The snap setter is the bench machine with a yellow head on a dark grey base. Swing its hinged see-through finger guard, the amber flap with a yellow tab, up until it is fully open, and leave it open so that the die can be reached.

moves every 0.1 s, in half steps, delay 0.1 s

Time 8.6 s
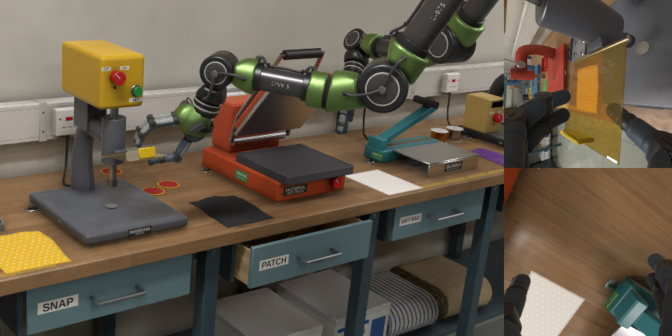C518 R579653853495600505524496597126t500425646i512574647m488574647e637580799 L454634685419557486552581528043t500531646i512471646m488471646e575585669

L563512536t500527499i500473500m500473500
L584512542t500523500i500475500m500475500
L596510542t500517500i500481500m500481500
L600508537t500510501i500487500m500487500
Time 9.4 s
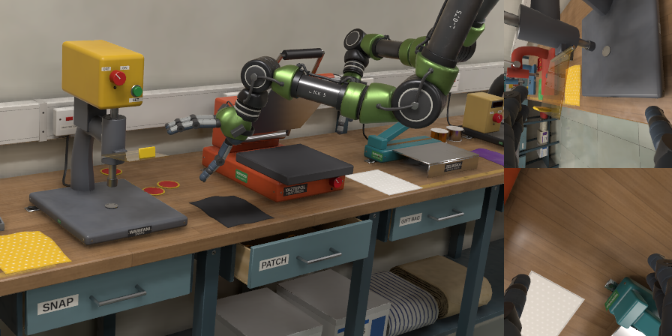C518 R580653853495600505524496597126t500425646i512574647m488574647e637580799 L477637696419557486552581528126t500575646i512426647m488426647e595592668

L514498501
hold
hold
hold
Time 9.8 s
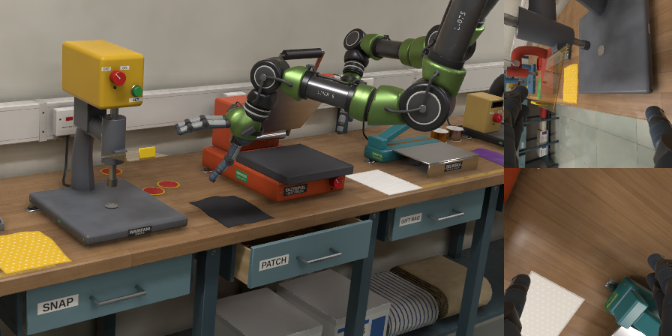C518 R579653853495600505524496597126t500425646i512574647m488574647e637580799 L481637697419557486552581528126t500575646i512426647m488426647e598593667

hold
hold
hold
hold
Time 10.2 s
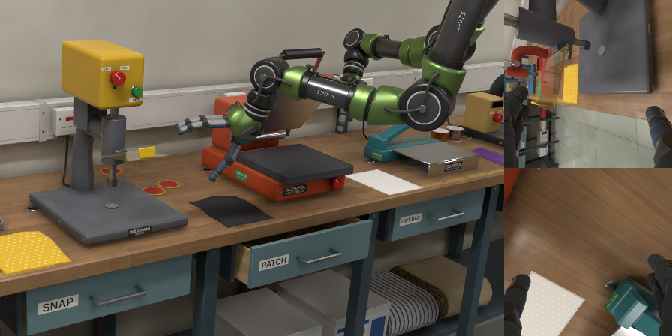C518 R579653853495600505524496597126t500425646i512574647m488574647e637580799 L481637697419557486552581528126t500575646i512426647m488426647e598593667

hold
hold
hold
hold
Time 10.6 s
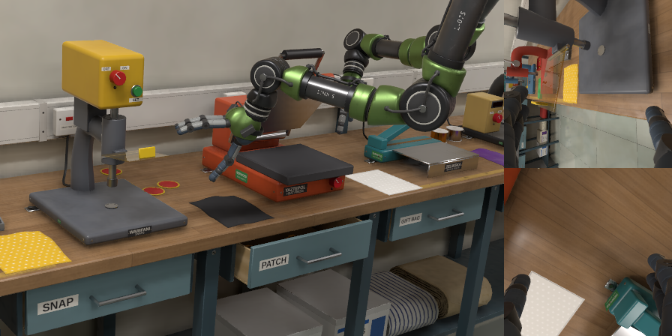C518 R579653853495600505524496597126t500425646i512574647m488574647e637580799 L481637697419557486552581528126t500575646i512426647m488426647e598593667

done
